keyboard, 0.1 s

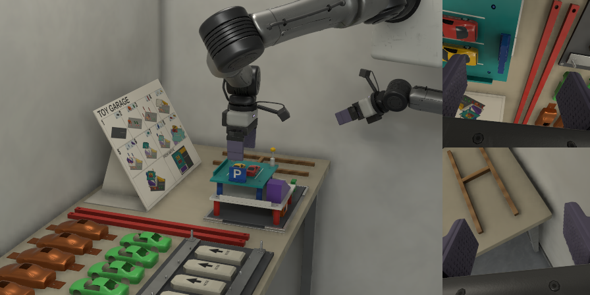R 400 539 1974, -67 50 54, 63 0 78, 90. L 60 518 1564, 0 100 0, -31 0 -95, 94. Base. Camera 724, 1 31 95, 100 -2 0

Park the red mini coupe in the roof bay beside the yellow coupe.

R> z4 L> a9 r4 s23
